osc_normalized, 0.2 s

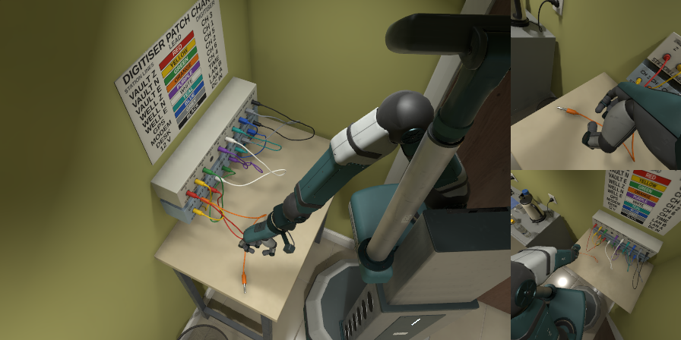R 5 472 968, -22 -4 -97, 24 97 -9, 12, tips 18 28 106, 17 65 108, 7 44 75. Base. Camera -418 452 2004, 57 2 -82, -3 -100 -4

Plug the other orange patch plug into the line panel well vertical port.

[-0.069, 0.099, -0.204, 0.033, -0.082, 0.172, 0.76, 0.000, 0.000, 0.000, 0.000, 0.000, 0.000, 0.000, 0.000, 0.000, 0.000, 0.000, 0.000]
